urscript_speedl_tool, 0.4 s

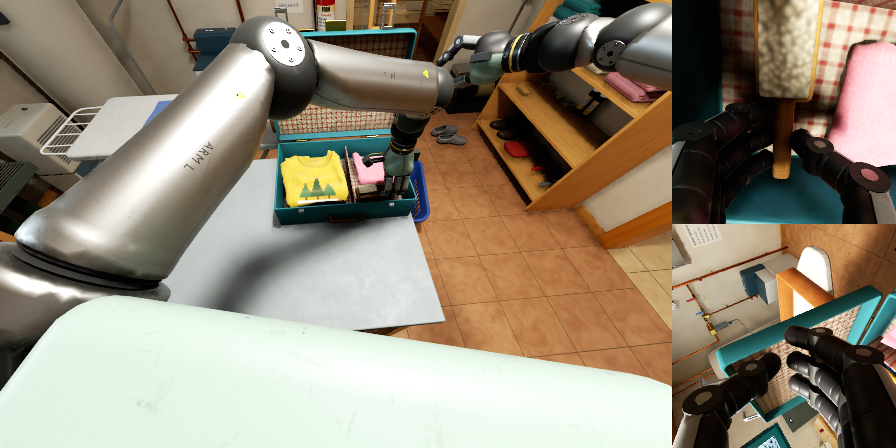R 262 267 616, -54 45 71, 6 86 -50, 4, tips 0 -12 145, 23 10 147, 0 10 147, -23 10 147. L 158 516 450, -1 100 0, -13 0 99, 11, tips 0 14 144, 23 -16 147, 0 -15 146, -23 -14 146. Base. Head 8 58. Camera 575, 0 85 53, 100 0 0

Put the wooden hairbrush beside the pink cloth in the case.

speedl(in_tool([0.000, 0.000, 0.000, 0.00, 0.00, 0.00]), a=5) # right
rq_move(247) # right
set_thumb([0.000, 0.000, 0.000]) # right
set_index([0.000, 0.000, 0.000]) # right
set_middle([0.000, 0.000, 0.000]) # right
set_ring([0.000, 0.000, 0.000]) # right
speedl(in_tool([-0.001, 0.002, 0.024, 0.00, 0.00, 0.00]), a=5) # left
rq_move(255) # left
set_thumb([0.000, 0.000, 0.000]) # left
set_index([0.000, 0.000, 0.000]) # left
set_middle([0.000, 0.000, 0.000]) # left
set_ring([0.000, 0.000, 0.000]) # left
set_base([0.000, 0.000, 0.000])
set_head([0.00, 0.00])
